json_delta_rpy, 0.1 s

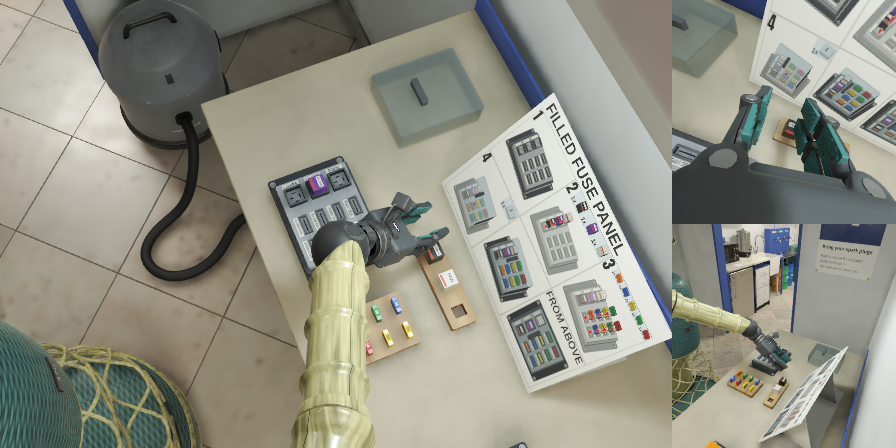R 855 -64 120, 76 5 -65, 6 -100 -1, 41. Camera 495 -358 1297, 18 29 -94, 88 -47 2

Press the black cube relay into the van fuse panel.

{"arm": {"position": {"x": 6.1, "y": -10.1, "z": -6.7}, "rotation": {"roll": -0.1, "pitch": 0.0, "yaw": -2.3}}}
